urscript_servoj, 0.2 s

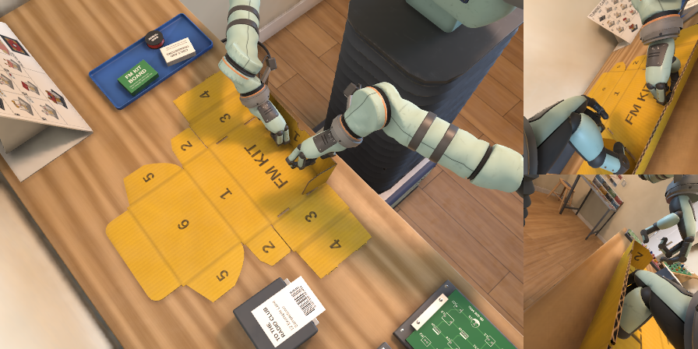R joints 44 29 -44 86 95 -74 -23, 463 -31 -3, 0 7 -100, 9 99 7, 0, tips 14 33 86, 16 47 88, 5 37 62. L joints 60 50 -65 116 58 -80 85, 480 91 84, 6 -1 -100, -93 35 -6, 28, tips 13 -11 90, 13 -68 91, 5 -37 63. Torso joints 287. Base. Camera 816 345 979, -25 -31 -92, -76 65 -1
servoj([0.7684, 0.5053, -0.7668, 1.4967, 1.6589, -1.2874, -0.3933]) # right
rq_move(255) # right
set_thumb([0.014, 0.033, 0.086]) # right
set_index([0.016, 0.047, 0.088]) # right
set_middle([0.005, 0.037, 0.062]) # right
servoj([1.0494, 0.8699, -1.1321, 2.0201, 1.0154, -1.4046, 1.4764]) # left
rq_move(165) # left
set_thumb([0.013, -0.011, 0.090]) # left
set_index([0.013, -0.068, 0.091]) # left
set_middle([0.005, -0.037, 0.063]) # left
set_torso([0.287])
set_base([0.000, 0.000, 0.0000])

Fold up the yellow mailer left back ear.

servoj([0.7811, 0.5103, -0.7592, 1.4957, 1.6444, -1.2778, -0.3629]) # right
rq_move(244) # right
set_thumb([0.015, 0.028, 0.090]) # right
set_index([0.015, 0.052, 0.092]) # right
set_middle([0.005, 0.037, 0.061]) # right
servoj([1.0426, 0.9687, -1.1284, 1.9387, 1.0463, -1.0433, 1.0178]) # left
set_thumb([0.012, -0.011, 0.091]) # left
set_middle([0.005, -0.037, 0.062]) # left
set_base([0.000, 0.000, -0.0002])
